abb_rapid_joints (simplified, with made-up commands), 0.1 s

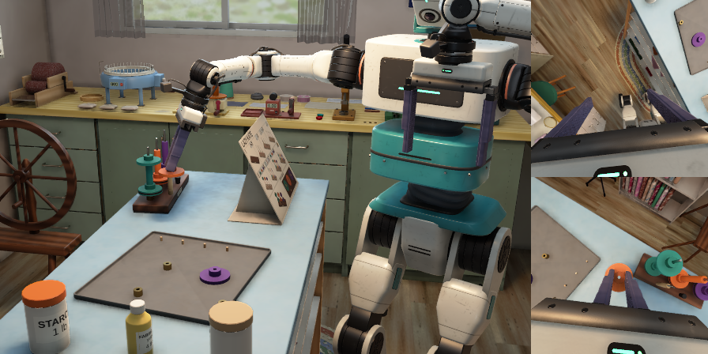R joints 110 106 -108 113 -111 78 50, 363 -587 920, 29 -24 -93, -65 -76 0, 25. L joints 122 39 -96 102 -62 98 -116, 410 162 1101, 0 0 -100, 0 -100 0, 128. Torso joints 349. Base. Camera 1489 536 1419, -77 -55 -32, -59 81 1
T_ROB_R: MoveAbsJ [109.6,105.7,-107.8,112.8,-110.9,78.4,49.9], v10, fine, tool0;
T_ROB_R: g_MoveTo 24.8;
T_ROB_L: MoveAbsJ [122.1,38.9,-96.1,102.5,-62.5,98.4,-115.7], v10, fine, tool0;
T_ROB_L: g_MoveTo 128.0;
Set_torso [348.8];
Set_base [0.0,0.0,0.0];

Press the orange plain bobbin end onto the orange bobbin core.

T_ROB_R: MoveAbsJ [109.9,111.3,-101.7,110.8,-108.6,82.4,40.7], v400, fine, tool0;
T_ROB_R: g_MoveTo 0.2;
T_ROB_L: MoveAbsJ [122.1,38.9,-96.1,102.5,-62.5,98.4,-115.6], v10, fine, tool0;
Set_base [-0.1,0.0,0.0];
